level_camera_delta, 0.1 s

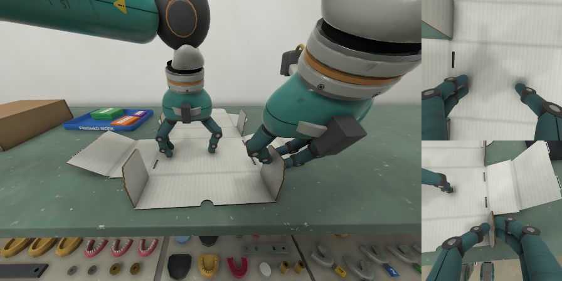R 106 139 187, 7 88 48, 100 -9 2, 6, tips 0 -12 145, 12 12 147, -12 11 147. L -48 182 281, -5 97 22, 100 3 7, 82, tips 0 50 146, 12 -49 147, -12 -49 146. Base. Head 0 30. Camera 1063, 0 50 87, 100 0 0

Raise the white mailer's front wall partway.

R501501501500500500494t500505500i500495500m500495500 L500509500500500501503t500504500i500500500m500503501
